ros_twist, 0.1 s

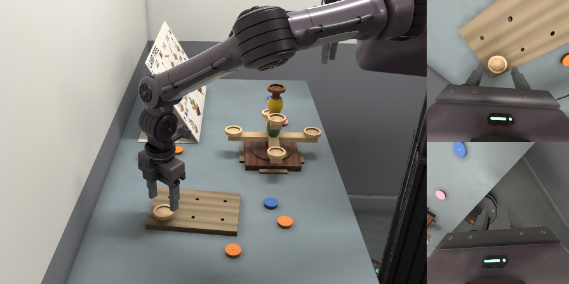R 215 -429 172, 0 0 -100, -42 -91 0, 43. L 529 358 65, 0 -1 -100, -91 42 0, 63. Base. Camera 166 1192 764, 24 -83 -51, -96 -28 1

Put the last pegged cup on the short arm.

right_twist: {linear: {x: 0.000, y: 0.000, z: 0.000}, angular: {x: 0.00, y: 0.00, z: 0.00}}
right_gripper: {position: 0.043}
left_twist: {linear: {x: 0.007, y: 0.005, z: -0.027}, angular: {x: 0.00, y: 0.00, z: 0.00}}
left_gripper: {position: 0.063}
cmd_vel: {linear: {x: 0.000, y: 0.000}, angular: {z: 0.00}}
